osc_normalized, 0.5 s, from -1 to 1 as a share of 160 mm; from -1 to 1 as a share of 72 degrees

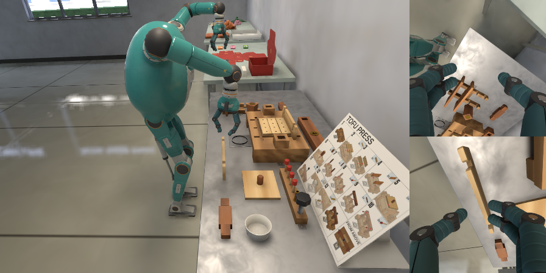R 318 -481 894, -12 -11 -99, 95 -29 -9, 30, tips 0 -24 145, 12 23 147, -12 23 146. L 310 332 1067, 0 0 -100, 86 51 0, 60, tips 0 39 146, 12 -38 147, -12 -38 147. Base. Camera 290 -1419 1418, -6 86 -51, 100 4 -5

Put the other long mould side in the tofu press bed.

[-0.023, -0.141, -0.265, 0.102, -0.083, 0.194, 0.52, 0.000, 0.000, 0.000, 0.000, 0.000, 0.000, 0.000, 0.000, 0.000, 0.000, 0.000, 0.000, 0.000, 0.000, 0.000, 0.04, 0.000, 0.000, 0.000, 0.000, 0.000, 0.000, 0.000, 0.000, 0.000, 0.000, 0.000, 0.000]
